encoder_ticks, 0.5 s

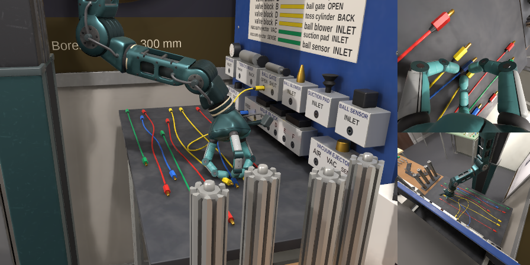R joints 32 -11 90 11 -46 108, 320 -216 7, -5 -53 -85, -90 -34 26, 21, tips 0 -19 136, 16 9 136, -16 9 136. Torso joints 812. Base. Camera 55 -895 375, 25 91 -34, 97 -26 1
2416,1927,3073,2169,1527,3281,21,0,-19,136,16,9,136,-16,9,136,812,0,0,2048

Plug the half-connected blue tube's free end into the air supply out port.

2418,1932,3047,2176,1544,3270,7,0,-12,136,9,6,136,-10,6,136,811,0,0,2048
